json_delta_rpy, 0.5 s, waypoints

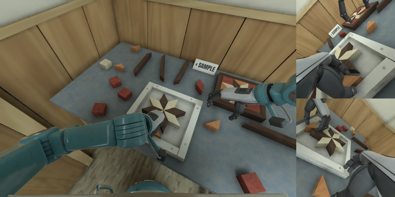R 400 -279 102, 0 1 -100, 71 71 0, 71, tips 15 3 125, 21 89 126, 4 90 126. L 343 -27 53, 0 0 -100, -86 51 0, 32, tips 16 -23 124, 22 -68 126, 4 -72 125. Base. Camera 142 0 517, 61 0 -80, 0 -100 0

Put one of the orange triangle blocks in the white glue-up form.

{"right": {"position": {"x": 0.0, "y": 0.0, "z": 0.1}, "thumb": {"thumb_x": 0.1, "thumb_y": 0.1, "thumb_z": 0.0}, "index": {"index_x": 0.0, "index_y": 0.2, "index_z": 0.0}, "middle": {"middle_x": 0.0, "middle_y": 0.2, "middle_z": 0.0}}, "left": {"position": {"x": -1.6, "y": 1.2, "z": 20.6}, "rotation": {"roll": 0.0, "pitch": 0.1, "yaw": 0.0}, "thumb": {"thumb_x": 0.1, "thumb_y": 0.3, "thumb_z": 0.2}, "index": {"index_x": 0.0, "index_y": -0.9, "index_z": -0.1}, "middle": {"middle_x": 0.0, "middle_y": 1.0, "middle_z": 0.0}}}
